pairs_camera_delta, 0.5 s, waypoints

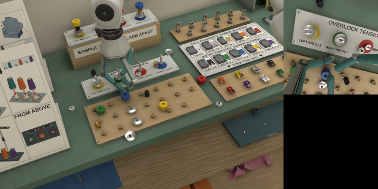R -61 -19 1053, 9 71 70, 99 -14 1, 8, tips 0 0 200, 14 8 146, -14 8 146. Base. Camera 732, -9 -71 -70

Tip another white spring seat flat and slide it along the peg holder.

position x=+0 y=+0 z=+0 thumb thumb_x=+0 thumb_y=+0 thumb_z=+1 index index_x=+0 index_y=+0 index_z=+0 middle middle_x=+0 middle_y=+0 middle_z=+0 | base forward=+0 left=+0 turn_left=+0.0
